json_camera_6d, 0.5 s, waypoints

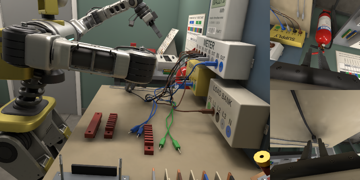R -26 -12 994, -34 59 73, -85 13 -51, 21. L 127 -283 1062, 61 76 24, 4 -32 95, 21. Base. Camera 334, 4 -95 -32
{"right": {"position": [-0.026, -0.012, 0.994], "rotation": [0.395, 0.798, -0.456, -0.852, 0.133, -0.506], "gripper": 0.021}, "left": {"position": [0.127, -0.283, 1.062], "rotation": [-0.795, 0.564, 0.225, 0.038, -0.324, 0.945], "gripper": 0.021}, "base": [0.000, 0.000, 0.000]}

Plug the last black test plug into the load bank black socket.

{"right": {"position": [-0.026, -0.005, 0.996], "rotation": [0.393, 0.798, -0.457, -0.854, 0.134, -0.502], "gripper": 0.021}, "left": {"position": [0.126, -0.283, 1.062], "rotation": [-0.795, 0.564, 0.225, 0.038, -0.324, 0.945], "gripper": 0.021}, "base": [0.000, 0.000, 0.000]}
